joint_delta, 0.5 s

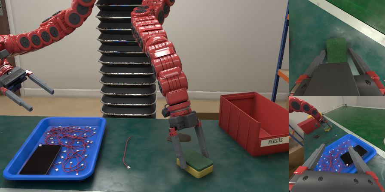R joints 71 21 -27 6 44 -32 116, 688 -197 176, 34 83 -43, 82 -49 -30, 80. L joints -28 27 21 -1 -8 -19 30, 779 285 30, 35 29 -89, 63 -78 -1, 80. Torso joints 623. Camera 1528 174 524, -93 -5 -37, -5 100 0

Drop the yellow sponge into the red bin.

R499500500500501500500500 L513497492500505503503500
